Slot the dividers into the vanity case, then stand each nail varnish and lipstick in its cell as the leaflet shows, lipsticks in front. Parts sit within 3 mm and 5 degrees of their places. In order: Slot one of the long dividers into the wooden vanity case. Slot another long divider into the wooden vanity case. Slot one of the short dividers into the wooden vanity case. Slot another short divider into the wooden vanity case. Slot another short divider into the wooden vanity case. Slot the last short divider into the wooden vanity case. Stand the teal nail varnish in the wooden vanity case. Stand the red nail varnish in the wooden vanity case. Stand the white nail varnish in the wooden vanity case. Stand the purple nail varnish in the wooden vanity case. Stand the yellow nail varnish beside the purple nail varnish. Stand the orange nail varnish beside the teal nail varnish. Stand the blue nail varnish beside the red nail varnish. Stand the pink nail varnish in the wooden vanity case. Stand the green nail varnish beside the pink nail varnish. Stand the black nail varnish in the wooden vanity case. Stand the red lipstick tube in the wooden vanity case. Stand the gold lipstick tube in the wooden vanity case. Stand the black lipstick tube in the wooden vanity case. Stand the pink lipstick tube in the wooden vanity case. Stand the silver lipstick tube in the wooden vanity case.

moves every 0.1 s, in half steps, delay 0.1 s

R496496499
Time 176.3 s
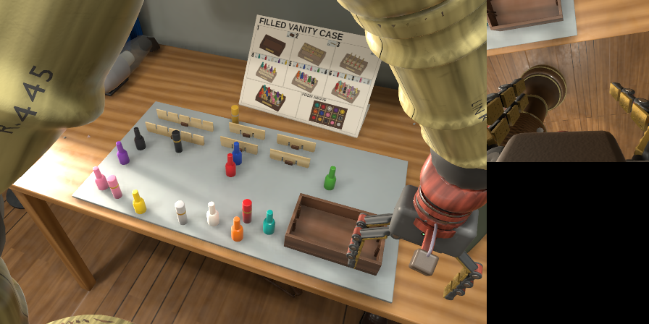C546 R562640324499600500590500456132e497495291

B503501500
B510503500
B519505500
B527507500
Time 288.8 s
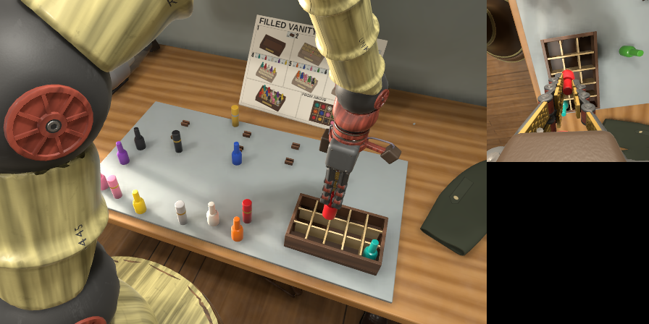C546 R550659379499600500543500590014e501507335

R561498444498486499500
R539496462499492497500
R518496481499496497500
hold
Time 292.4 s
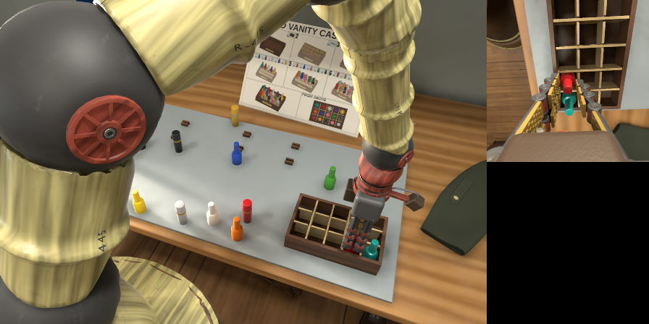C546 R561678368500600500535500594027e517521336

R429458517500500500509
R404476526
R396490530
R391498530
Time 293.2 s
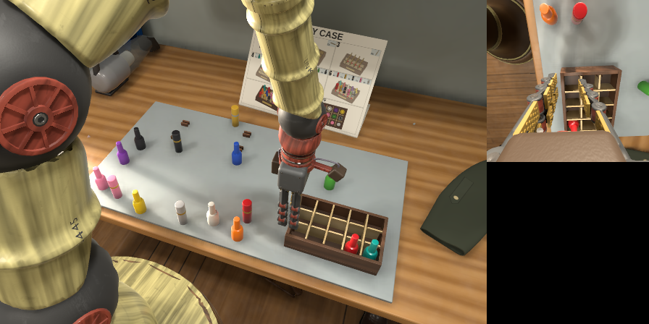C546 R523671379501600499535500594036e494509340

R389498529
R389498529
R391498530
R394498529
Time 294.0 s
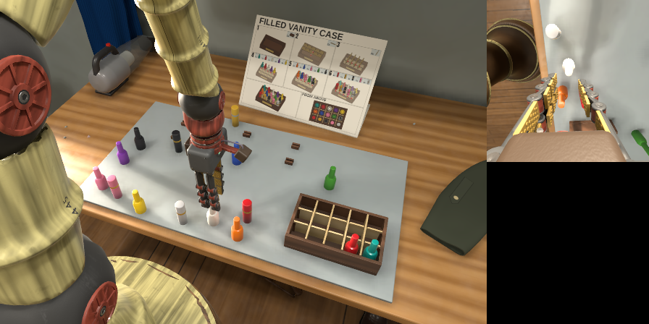C546 R481672391502600499535500594036e470507349

hold
R501498498501500503500
hold
hold
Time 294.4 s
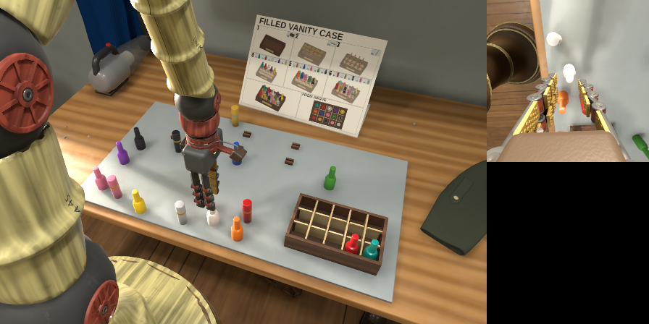C546 R479672391500600500535500594036e468508350

R501496498
hold
R503496497
hold
R503496497
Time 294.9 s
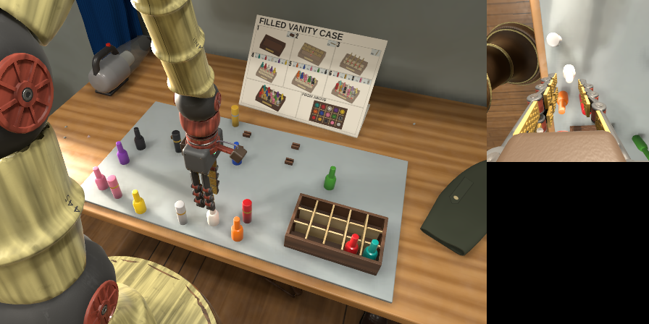C546 R479672391500600500535500594036e469508350

hold
hold
hold
R498514499
R497532503
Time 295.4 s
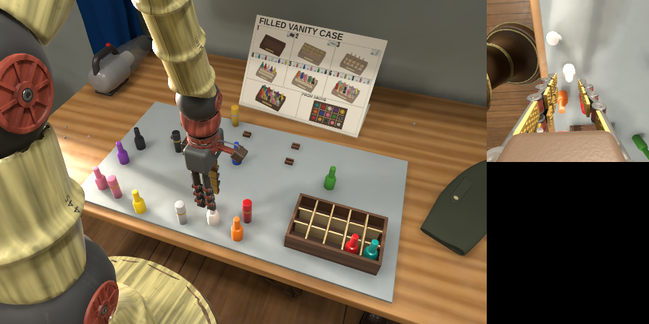C546 R479672391500600500535500594036e469507350

R497544503
R499544502502500501464
R501532498
R501516496
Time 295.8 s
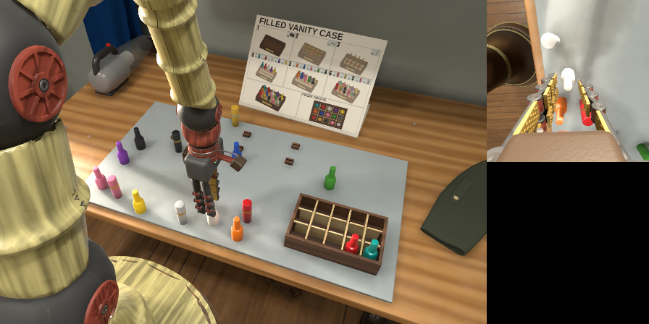C546 R479681392500600499535501594036e470514356

R501504496
hold
hold
hold
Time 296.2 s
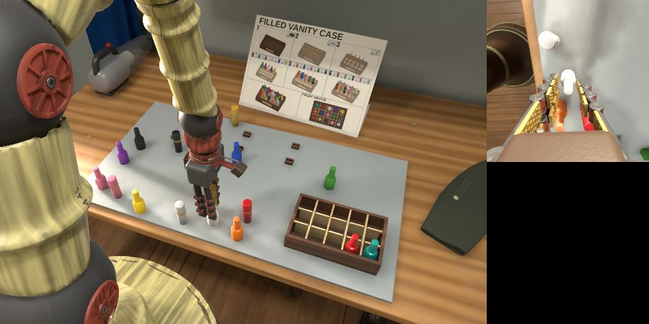C546 R479684392500600500535500594028e470516357

hold
hold
R501474498
R503448497
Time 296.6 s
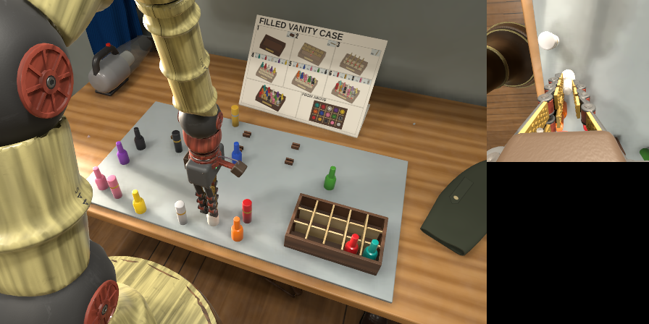C546 R479684392500600500535500594014e470516357

R514418493
R529404488
R552404484
R573418477
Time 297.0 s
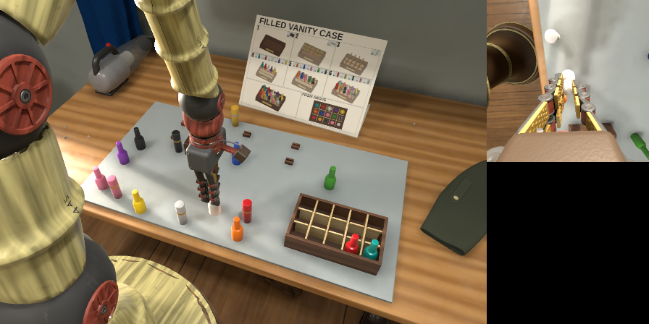C546 R481669391500600501535499594014e470505347

R594442475
R604464470
R609484468
R612494467
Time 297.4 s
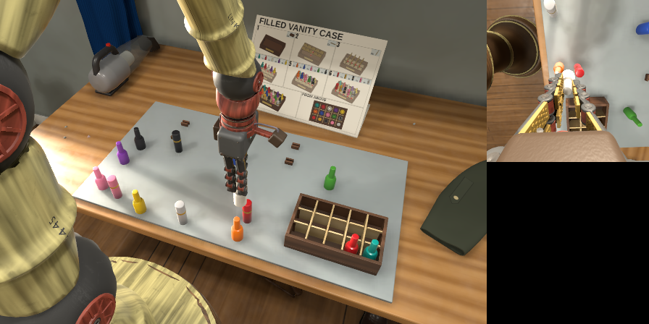C546 R499656386499600501535500594014e476498336

R613498465
R611496464
R613496465
R611498464
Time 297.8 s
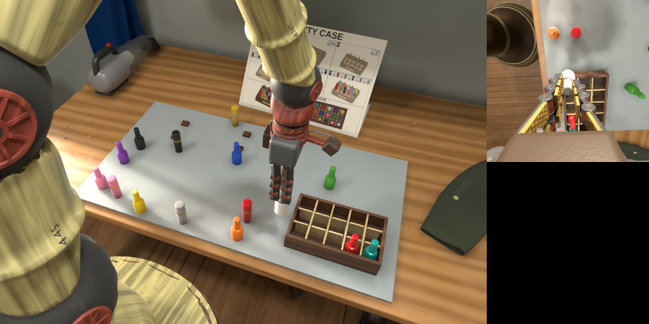C546 R523656380499600501535500594014e487500333

R610498466
R604500470
R575510478
R543520485
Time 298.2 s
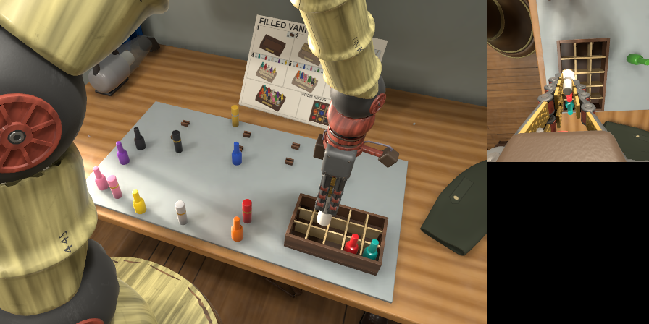C546 R546656373498600501535500594014e499503330

R516514493
R501502496499500497500
hold
hold
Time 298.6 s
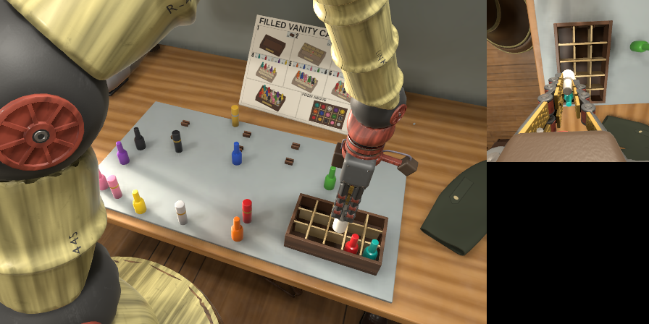C546 R552659372499600500535500594014e503506331

hold
hold
R497498501
hold
